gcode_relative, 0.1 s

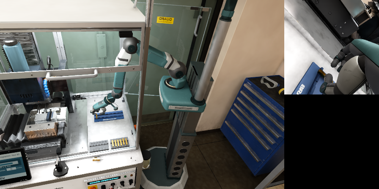R 584 65 1006, 16 -8 -98, 96 23 14, 10, tips 18 29 106, 18 65 108, 6 43 74. Base. Camera 323 1013 1958, -4 -79 -62, -100 0 7

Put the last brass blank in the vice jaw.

G91 G1 X3.1 Y-2.6 Z-6.6 A-0.3 B0.0 C0.0 S10.4
